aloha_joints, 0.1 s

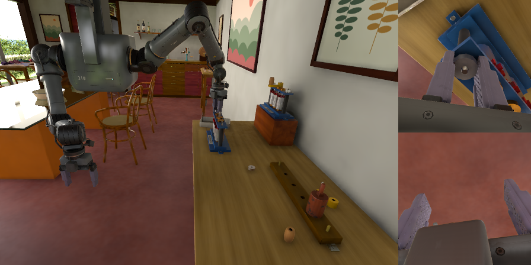R joints 21 -10 -40 84 21 -108 20, 461 41 783, 0 0 -100, 0 -100 0, 94. L joints 139 40 80 123 50 17 48, -4 623 953, 0 1 -100, 76 65 1, 27. Torso joints 375. Base. Camera 1138 466 1303, -92 4 -40, 3 100 4
[2.419, 0.695, 1.399, 2.138, 0.877, 0.290, 0.844, 0.29, 0.367, -0.170, -0.692, 1.472, 0.361, -1.880, 0.358, 1.00, 0.375, 0.000, 0.000, 0.000]

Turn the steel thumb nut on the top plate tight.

[2.409, 0.689, 1.409, 2.132, 0.864, 0.300, 0.710, 0.17, 0.368, -0.171, -0.694, 1.473, 0.361, -1.882, 0.359, 1.00, 0.374, 0.000, 0.000, 0.000]
